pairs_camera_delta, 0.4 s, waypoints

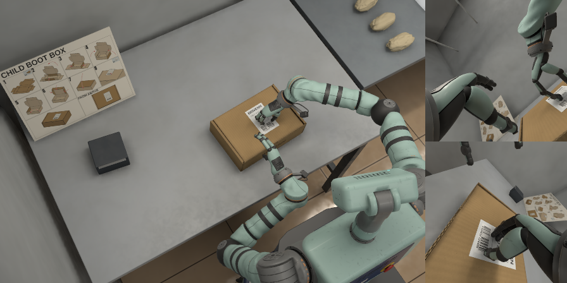R 203 -76 1809, -3 41 91, -97 21 -13, 25, tips 12 20 105, 17 58 105, 3 58 105. L 168 16 1668, -49 -42 76, 27 76 59, 81, tips 13 8 104, 18 -87 104, 3 -88 105. Base. Camera 1696, 3 -42 -91

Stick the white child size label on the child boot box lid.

R: position x=-10 y=+11 z=+1 rotation rx=-0.4 ry=+0.4 rz=-0.5 grip=+1 thumb thumb_x=+1 thumb_y=+0 thumb_z=-1 index index_x=+0 index_y=+2 index_z=+0 middle middle_x=+1 middle_y=+1 middle_z=+1 | L: position x=-20 y=+9 z=-13 rotation rx=+0.1 ry=-0.4 rz=-0.3 thumb thumb_x=+0 thumb_y=+3 thumb_z=-1 index index_x=+0 index_y=-1 index_z=+0 middle middle_x=+0 middle_y=-1 middle_z=+0 | base forward=+0 left=+0 turn_left=+0.0
